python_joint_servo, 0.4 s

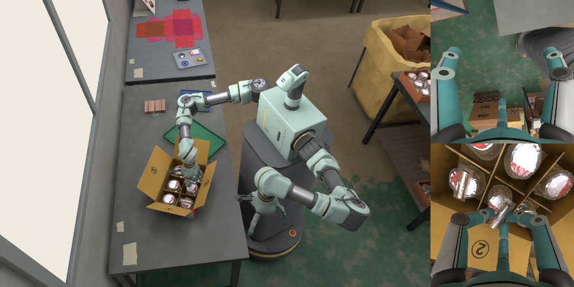R joints 80 25 -91 96 -132 104 -10, 498 -87 947, 0 0 -100, -66 -75 0, 20, tips 0 -24 146, 11 10 142, -11 10 143. L joints 138 62 -111 112 -108 128 -87, 383 344 1240, 0 0 -100, 0 -100 0, 142, tips 0 82 147, 71 -41 147, -71 -41 147. Torso joints 444. Base. Camera 773 745 2345, -28 -56 -78, -89 45 -1
right.servo_j([1.397, 0.432, -1.581, 1.680, -2.311, 1.819, -0.170])
right.gripper.move(0.020)
right.move_thumb(0.000, -0.024, 0.146)
right.move_index(0.011, 0.010, 0.142)
right.move_middle(-0.011, 0.010, 0.143)
left.servo_j([2.402, 1.085, -1.936, 1.952, -1.887, 2.237, -1.522])
left.gripper.move(0.142)
left.move_thumb(0.000, 0.082, 0.147)
left.move_index(0.071, -0.041, 0.147)
left.move_middle(-0.071, -0.041, 0.147)
torso.move(0.444)
base.move(0.000, 0.000, 0.000)

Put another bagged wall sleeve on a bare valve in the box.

right.servo_j([1.386, 0.432, -1.582, 1.674, -2.315, 1.806, -0.172])
right.gripper.move(0.005)
right.move_thumb(0.000, -0.015, 0.142)
right.move_index(0.010, 0.006, 0.141)
right.move_middle(-0.009, 0.006, 0.141)
left.servo_j([2.402, 1.085, -1.937, 1.951, -1.888, 2.237, -1.523])
